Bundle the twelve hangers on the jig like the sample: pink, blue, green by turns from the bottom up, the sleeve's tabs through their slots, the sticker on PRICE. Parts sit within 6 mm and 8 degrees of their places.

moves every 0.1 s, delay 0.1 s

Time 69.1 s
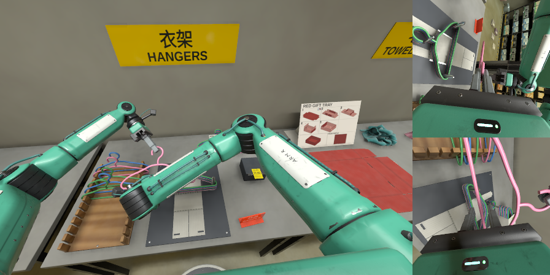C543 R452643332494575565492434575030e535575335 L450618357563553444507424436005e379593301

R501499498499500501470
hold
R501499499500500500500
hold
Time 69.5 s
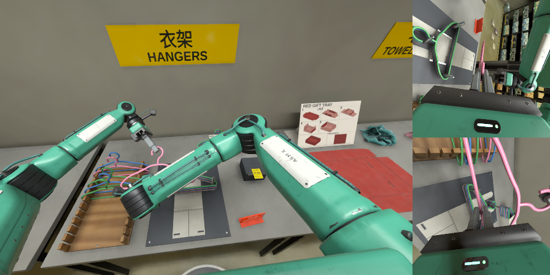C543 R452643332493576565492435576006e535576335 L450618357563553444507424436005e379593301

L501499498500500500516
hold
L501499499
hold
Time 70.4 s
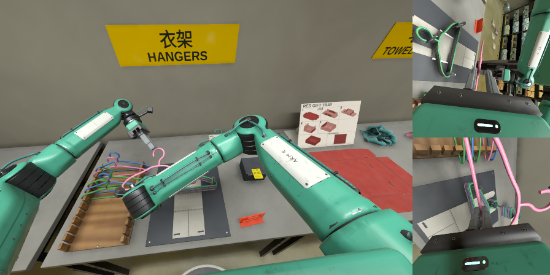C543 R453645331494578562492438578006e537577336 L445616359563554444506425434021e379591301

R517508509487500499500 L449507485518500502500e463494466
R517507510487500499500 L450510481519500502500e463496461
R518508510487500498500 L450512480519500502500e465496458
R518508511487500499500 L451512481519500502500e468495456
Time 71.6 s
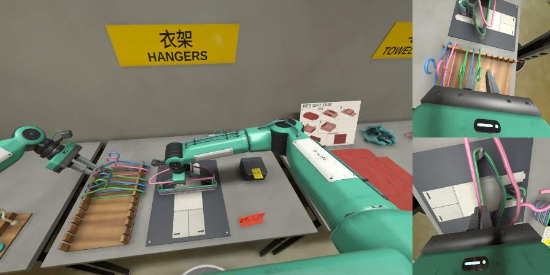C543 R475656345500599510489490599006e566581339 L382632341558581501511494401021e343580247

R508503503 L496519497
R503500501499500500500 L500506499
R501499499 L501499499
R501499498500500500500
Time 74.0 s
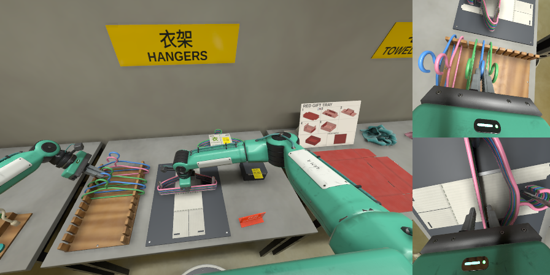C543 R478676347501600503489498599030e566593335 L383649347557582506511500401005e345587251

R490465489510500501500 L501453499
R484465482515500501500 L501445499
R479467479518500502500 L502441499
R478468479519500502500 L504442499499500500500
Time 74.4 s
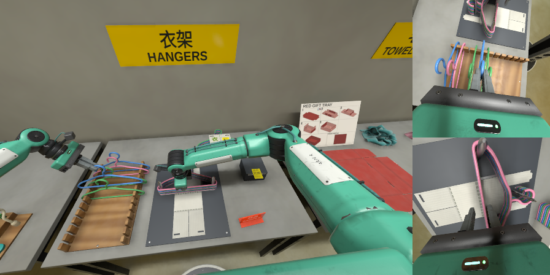C543 R473663343499599516489484598030e564585337 L383631347557582507511500401005e344582250

R479469480519500502500 L513446501495500499500e502490516
R479469480519500502500 L525452503491500498500e506493527
R479469479519500502500 L537466505486500498500
R480469479519500502500 L546482506482500498500
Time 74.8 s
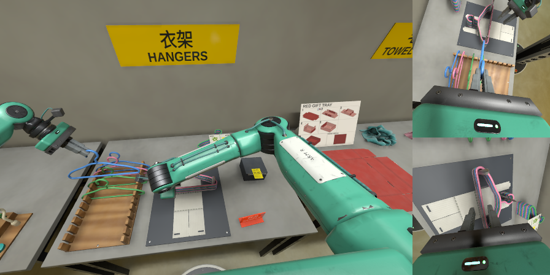C543 R464650335496590543490457590030e552579339 L388609348557582501511493401005e344577255

R482473482516500501500 L550495506481501498500
R486478485513500501500 L551500506481500497500
R493487491507500501500 L552504506481500497500e525509543
L554507506481500498500e527509541
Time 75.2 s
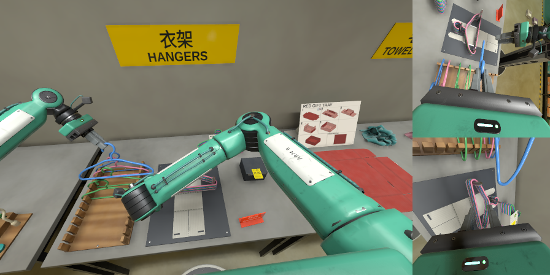C543 R456638327494577563492437577030e537574336 L407605350560577479510467406005e352580273

L555511507481500498500
L554515507481500498500
L552519507482500498500
L550520507484499498500
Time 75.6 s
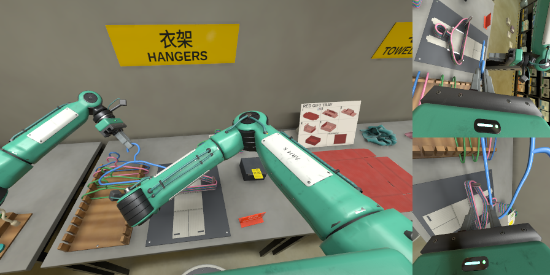C543 R455637326494576565492435576030e535573336 L430609354562566458509441420005e364585290

L544519506486499498500e533514526
L534515504489500499500e528509521
R501499499501500500500 L520507502494500499500
hold
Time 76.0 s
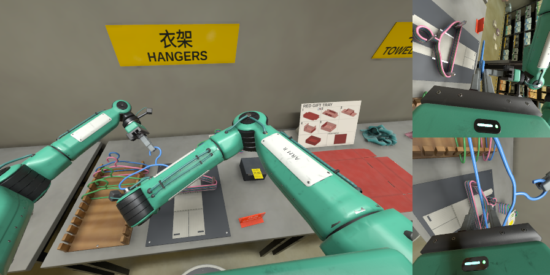C544 R455637326494576565492435576030e535573336 L448618357563554445507425434005e378591300

hold
hold
L501499499
hold
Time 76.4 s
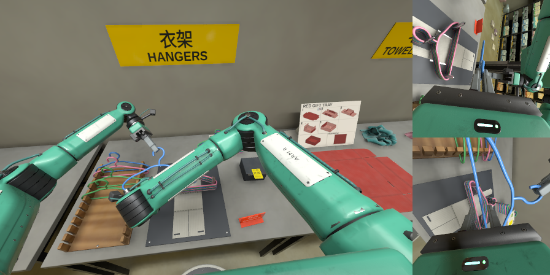C543 R454637326494576565492435575030e535573336 L450618357564553444507424436005e379592301

R501502503500499500500
R499509508499499500500e503500501
R498513511499499500500
R499512512
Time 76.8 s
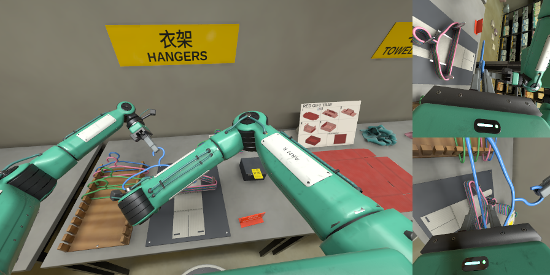C543 R454639328494576565491435576030e535573336 L450618357564553444507424436005e379592301

R500509508 L501499499
R501504503
hold
hold
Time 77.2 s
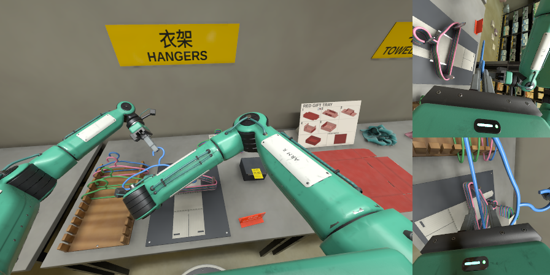C544 R454643331493576564490435576030e536574336 L450618357564553444507424436005e379592301

R501498499500500500470
hold
R501499499
hold
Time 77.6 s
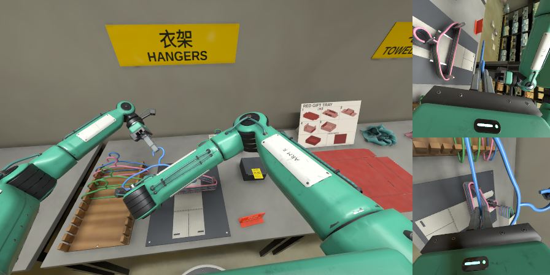C543 R454643331493576564490436576006e536574336 L449618357564553444507424436005e379592301

hold
hold
L501499498500500501516
hold
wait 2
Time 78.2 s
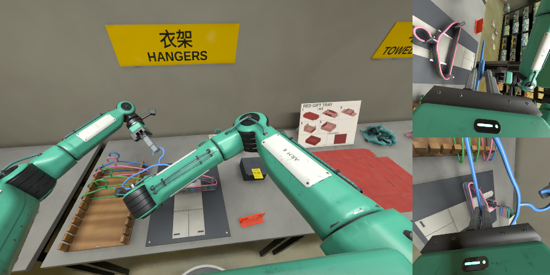C543 R454643332493576564490435576006e536574336 L449618357563553444507424436021e379592301

R503502498499500500500 L496495503
R507507496496500500500 L485489510501500500500
R511510498493500499500 L471488511505500500500
R514510504490500499500 L458495506511500501500
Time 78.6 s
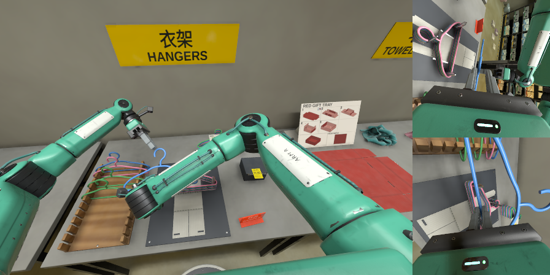C543 R455645331494579561490438578006e538575336 L445616360563554445507425435021e379591302

R515509509488500499500 L450503498516500502500e472490479
R516508510487500499500 L447508492519500503500e467492471
R517508510487500499500 L448510490519500503500e468495467
R517508510487501499500 L450511490519500502500e471497466
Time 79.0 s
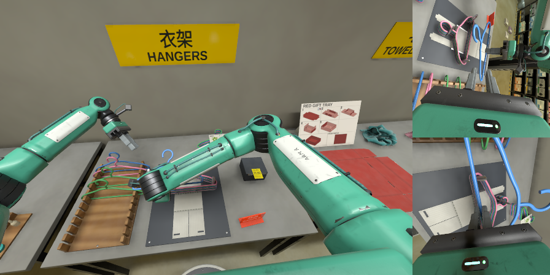C543 R461650335495589546489454588006e548577338 L423618359562567459509443419021e368587293

R517507511487501499500 L450512491519500502500e473496465
R517507511487500499500 L449511491519500503500
R516507510487500499500 L449510491519500503500
R516507510487500499500 L450510491519501503500
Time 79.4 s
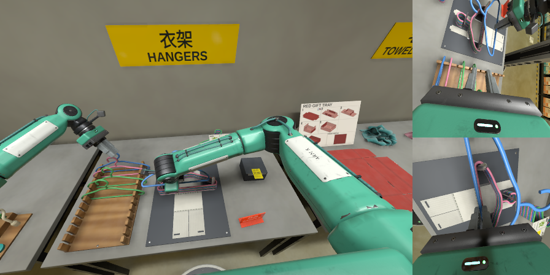C543 R468654340497596528489472595006e558579339 L401623356560578480510468406021e355585276

R517507510487500498500 L451514491519501502500
R516506510487500498500 L453521491518500502500
R515505509489500499500 L462527493514500502500
R514505508490501499500 L477531495508500502500e497504487
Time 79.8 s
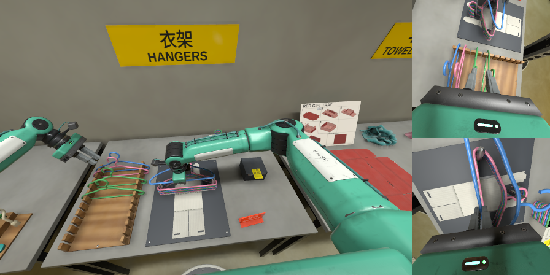C543 R475657345500600509489491599006e565581338 L380631353557582502510495401021e347584260

R510504505493500499500 L492525498504500501500e500504497
Re500500500 L498511499
R502499500500500500500
L501498498
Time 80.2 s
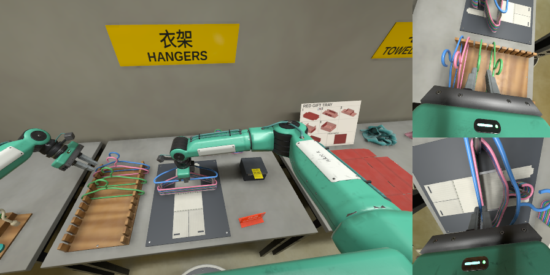C544 R478658346501600501489500599006e568583338 L376640352557582506510500401021e346585255

hold
hold
R501506499501500500500 L505501486
R501513500 L509503472
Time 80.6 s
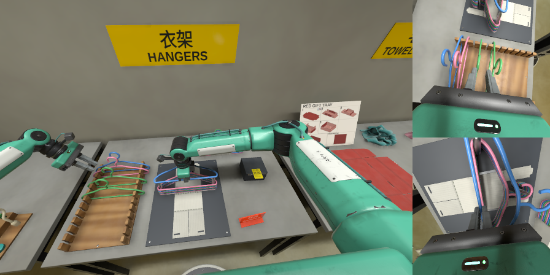C543 R478658347501600501489499599006e568582338 L376640352557582506510500401021e346585255

R501523499501501500500 L513509466501499499500
R500529499 L517514470
R501530499 L518518482
R501524501e494511497 L515518496
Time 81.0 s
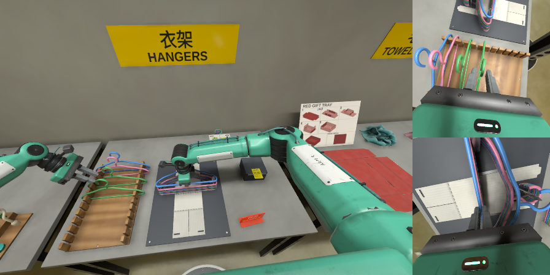C543 R478669347502600502490498599006e567588337 L382645340557582507511501401021e343582245

R501515501 L510512501
R501506500 L506505500
hold
hold
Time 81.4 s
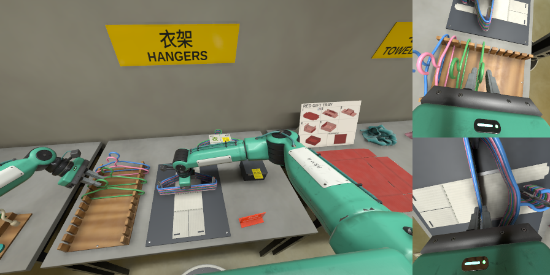C543 R478675347501600502490498599006e565591336 L385650339557582507511501401021e343584244

hold
R501499500500500500511 L501499499500500500478
hold
L501499499
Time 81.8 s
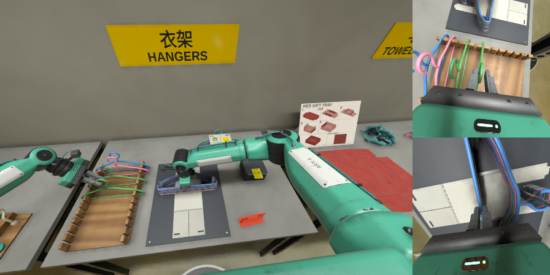C543 R478675347501600502490498599016e565591336 L385650339557582507511501401006e343584244

hold
R501493498501500500500 L501491499
R500483498 L501477499
R497474495504500501513 L501462499
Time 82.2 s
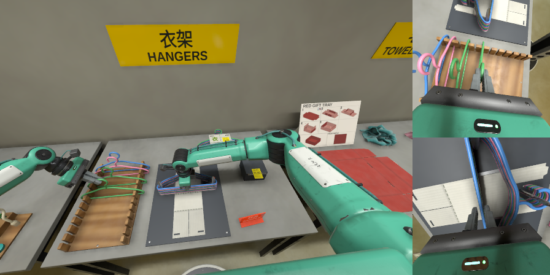C543 R478673347502600503490498599017e565590336 L385647339557582507511501401006e343584244

R492471490509500501500 L501451499
R488473486512500501500 L509452501497500500500
R485476485513500502500 L523461505492500499500e504499522
R485479486513500502500 L536474510487500498500
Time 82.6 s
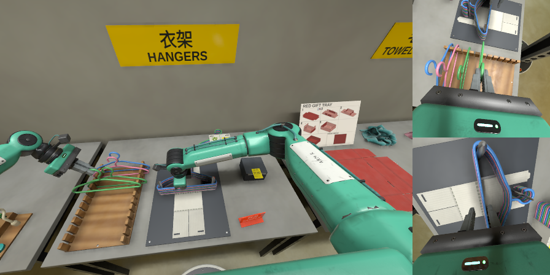C543 R473661343500599516490484598030e564584338 L387629340557582505512498401006e342579244

R485479486514500501500 L544485513483500498500
R485479485514500501500 L548493513482501498500
R484478484514499501500 L549495512482500498500
R485479484514499501500e474487500 L549495511482500498500e524512547
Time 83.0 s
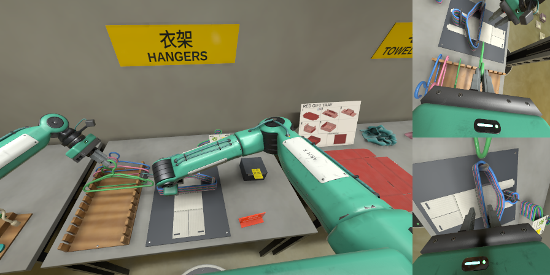C543 R466653337497593536490464593030e557580338 L406623345559579484510473404005e347584260

R485479484514500502500e473487499 L549495511482500498500e527510547
R485478484514500502500 L549494513482500498500e531510547
R485478485513500501500 L549494513482500498500e534510545
R487479486513500501500 L549494513482500498500e536508543
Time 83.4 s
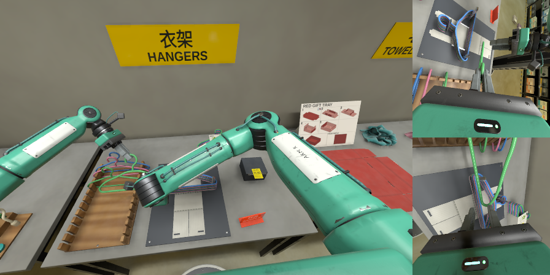C543 R459643330495584554491446583030e545574338 L426621351561570463509447415005e359588280

R489482488511500501500 L548494513482499498500e538507540
R493487491507500501500 L544493512484499498500
R497494495 L538494509486500498500
R500499498501500500500 L527496506491500498500
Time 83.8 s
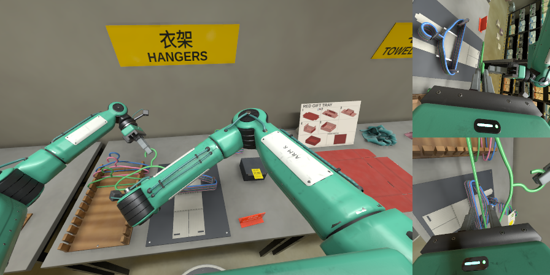C543 R455637326494576565492435575030e535571336 L445619356563557447508428432005e374592297

L513498502496500499500
R501499499
hold
hold
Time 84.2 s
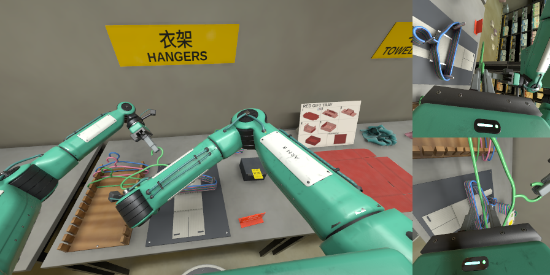C543 R454637326494576565492435575030e534571336 L450619357564552444507423436005e380593301

hold
R498505506 L502499500
R493510513500499501500
R494513514
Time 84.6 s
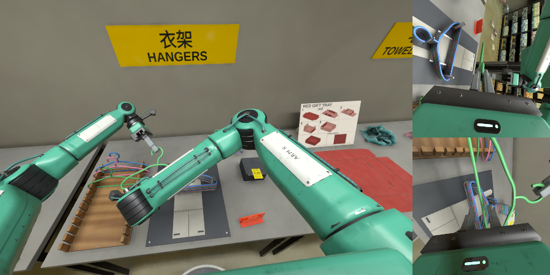C543 R453639328494576565492435575030e534571336 L450619357564552444507423436005e379593301

R497512511
R499507506
hold
hold
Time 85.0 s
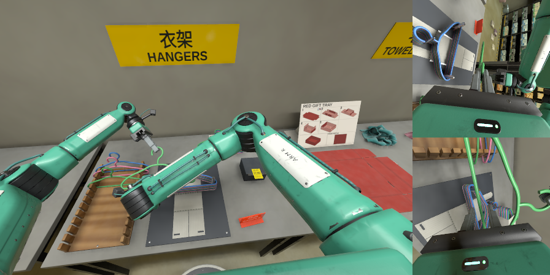C544 R452643332493576565491435575030e534574335 L450619357564552444507423436005e380593301

R501499499500500500470
hold
hold
hold
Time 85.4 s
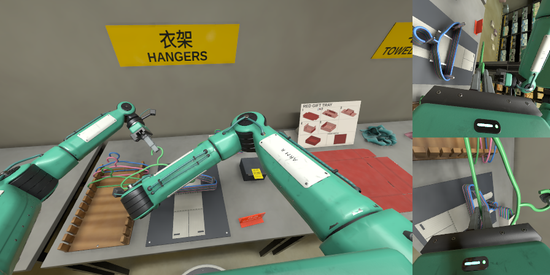C543 R452643332493576565491435575006e534574335 L450619357564552444507423436005e380593301

L501499498500500501516
hold
L501499499500500500500
hold
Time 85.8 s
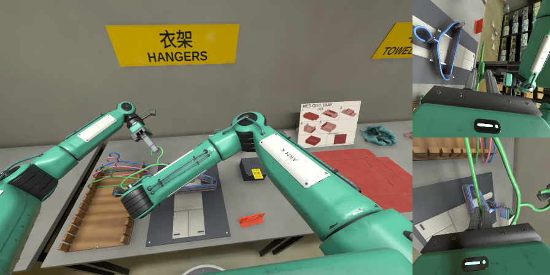C543 R452643332493576565491435575006e535574335 L449619357564553444507423436021e379593301

R502500498499500500500 L500498500
R505504497497500500500 L491492506
R509509496495500500500 L478487513502500501500
R513510501492500499500 L464491512508500501500
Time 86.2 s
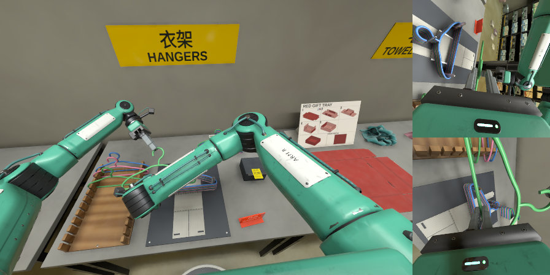C543 R453645332493578563491437577006e536574336 L446617360564553444507424436021e380592302

R516509507489500499500 L453500507514500502500e480488488
R517508510487500499500 L447506502518500502500e473490480
R518508509487500499500 L449509499519500502500e472493476
R518508510487500499500 L450511498519500503500
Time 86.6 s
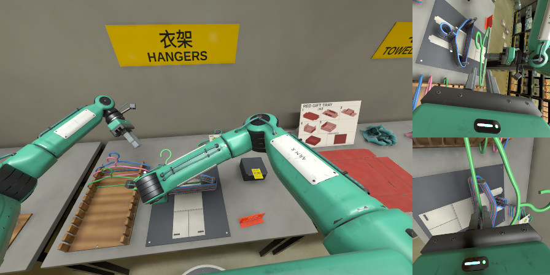C544 R459649335495587549490451586006e545576337 L426617363563565456508439421021e372587297

R518508510487501498500 L449511498519500503500
R518507510487501498500 L449511499519500503500
R517507510487500499500 L449511499520500503500
R517507510487500499500e521501501 L449511498519500502500
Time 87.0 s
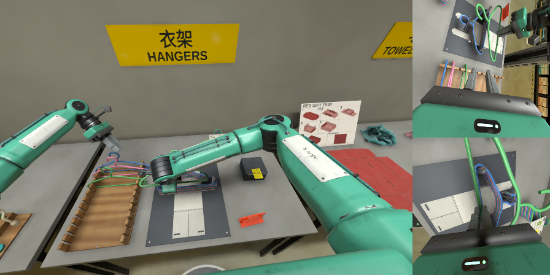C543 R467653339498595531490469595006e555578339 L404622363560577477510464407021e360586284

R518507510487500499500 L449511498519500502500
R518507510487500499500 L452517499518500503500e486499474
R517507509488500499500 L457524499517500503500e489501478
R515505508489500499500 L469530499512500502500
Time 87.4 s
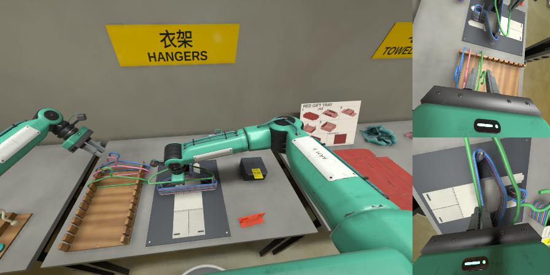C543 R474656344499599512489488599006e564579339 L382629363558582499511491401021e352585271

R512504506491500499500 L484530499506500501500
R508502504495500499500 L495519499
L500506499501500500500
hold
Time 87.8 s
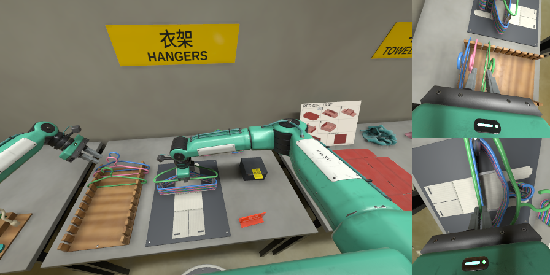C544 R478658346501600501490499599006e568581338 L375640363557582505511499401021e351588266

hold
hold
hold
R501505500501500500500 L501500509
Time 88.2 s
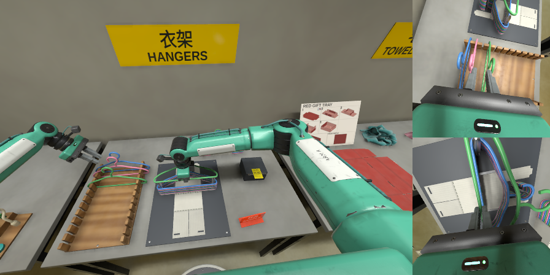C543 R478658347501600501489499599006e568581338 L375640363557582506511500401021e351588266

R501512499502500500500 L502502518501500501500
R501521499 L507509519
R501527500 L511515514
R501526500 L512517507
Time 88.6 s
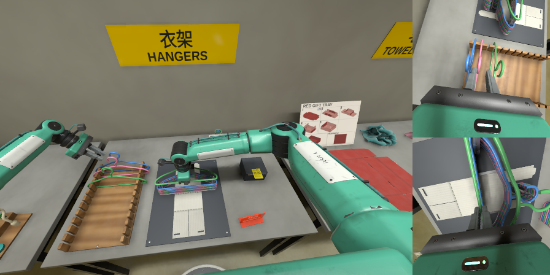C543 R478665346501600503489498599006e567584338 L377643369557582506511500401021e354590272

R501520499 L511514501
R501512499 L508508498
R501505499 L505503499
hold
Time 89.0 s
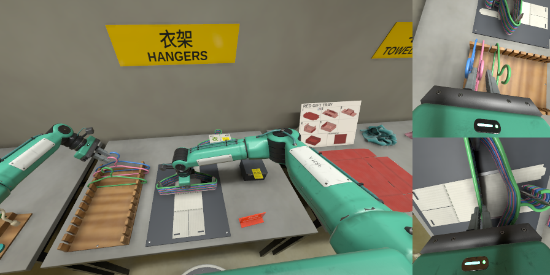C543 R478673347501600503489497599006e566589336 L380648371557582507511501401021e356593274

hold
R501499499500500500511 L501499499500500500478
hold
hold
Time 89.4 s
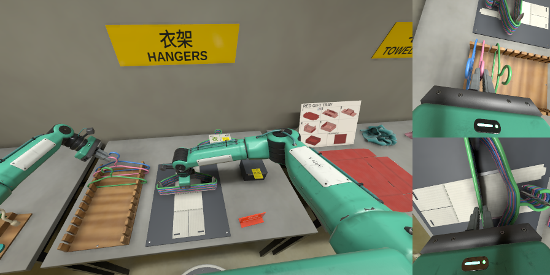C543 R478673347501600503489497599017e566590336 L380649371557582507511500401006e357593274

hold
R501497499501500500513 L502496499
R500485497502500500500e499490503 L502484499
R497472495504500501500e499482505 L501470499
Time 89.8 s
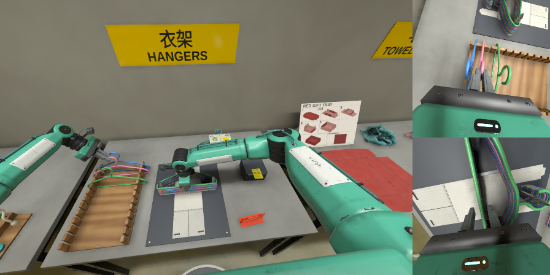C543 R478672346501600504489497599030e566589336 L381648371557582506511500401005e357593274

R489466488510500501500 L501457499
R483467482516500501500 L501449498e495481503
R479470479518500502500 L501446499e495478503
R479472479519500502500 L502447499
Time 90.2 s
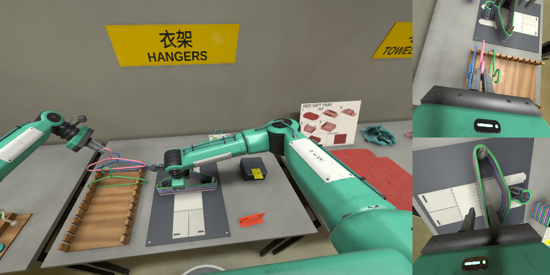C543 R472658341499598521489479597030e563581338 L380630371556582507511501401005e354587273

R479473479519500502500 L508448497498500499500
R479472479519499502500 L514450493495500499500
R480472479519499502500 L527461487490500499500
R480473479518500502500 L539474482486500498500
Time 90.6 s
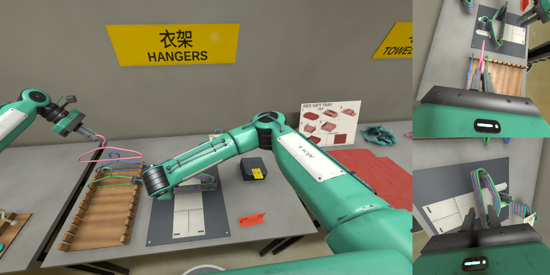C543 R462647333496588547490453588030e550575339 L384608369557582503511496401005e353579274

R482476481516500502500 L546487479484501498500
R486480485513500501500 L548495478482501498500e509503513
R493488492507500500500 L549500479482500497500e510504515
L550502481482500497500e512507516
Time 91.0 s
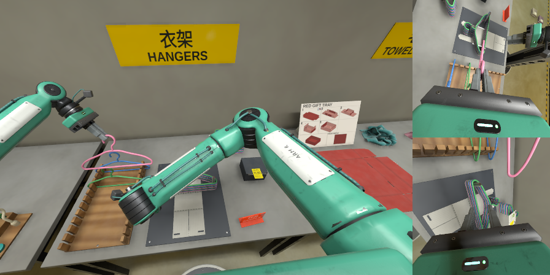C543 R455637326494576565491435575030e536570336 L403604360559579482510471405005e355578279

L550506485482500498500e515510518
L551509489482500498500e519512522
L550511493483500498500e523513525
L550515497483500498500e527515527
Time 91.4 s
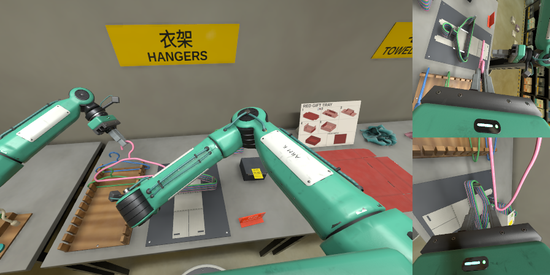C543 R455637326494576565491435575030e534570336 L424607355561570463509447416005e360582286

L548518501484500498500e531516529
L546520504485500498500e533517527
L540517505487500498500e532515524
L532514504490499499500e526512518
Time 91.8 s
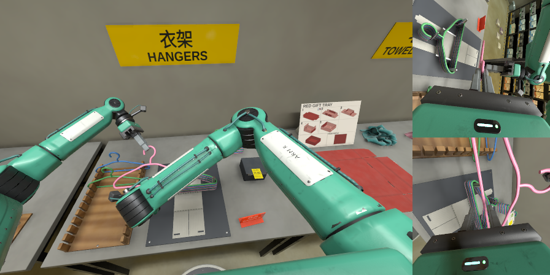C543 R455637326494576565491435575030e534570336 L444616356563557447507428431005e372589297

R501499498 L518507502495499500500
hold
L501499498500500500500
L501499498
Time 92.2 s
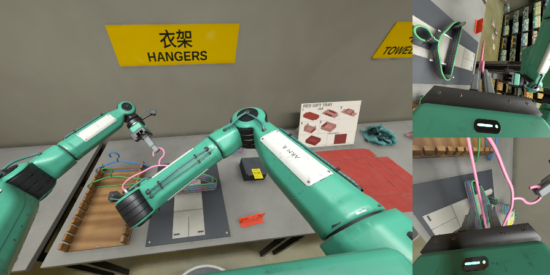C543 R454637326494576565491435575030e534570336 L450618357563553444507424436005e379592301

hold
hold
R500506506
R498512512500499501500
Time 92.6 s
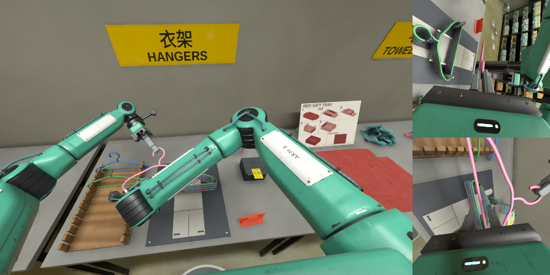C543 R454637326494576565491435575030e534570336 L450618357563553443507423436005e379592301

R498514513
R499511511
R500506505
hold
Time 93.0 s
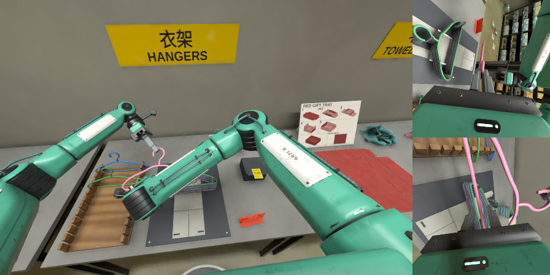C544 R453643331493576565491435575030e535573336 L450618357563553443507423436005e379592301

hold
R501499499500500500470
R501499499
hold
